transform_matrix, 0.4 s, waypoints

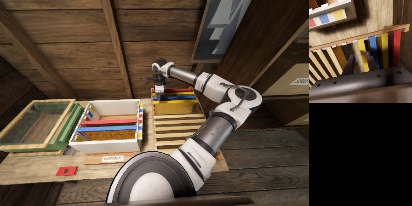R 730 -56 234, 0 1 -100, 100 -1 0, 32. Base. Camera 248 -4 732, 65 -4 -76, -5 -100 0
matrix: 0.009 1.000 -0.002 0.730 1.000 -0.009 0.005 -0.056 0.005 -0.002 -1.000 0.234; gripper: 0.032
base: 0.000 0.000 0.000

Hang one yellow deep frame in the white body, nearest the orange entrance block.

matrix: 0.001 1.000 -0.002 0.738 1.000 -0.001 0.004 -0.073 0.004 -0.002 -1.000 0.231
